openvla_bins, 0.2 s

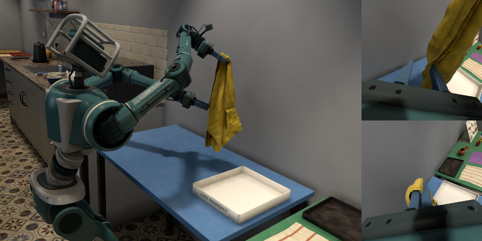R 190 -266 1402, 83 56 3, -17 30 -94, 3. L 127 -69 1569, 92 39 -3, -16 30 -94, 40. Base. Camera 1507, 5 -95 -31

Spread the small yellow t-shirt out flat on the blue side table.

128 128 128 128 128 128 11 131 129 128 128 128 128 84 128 128 128
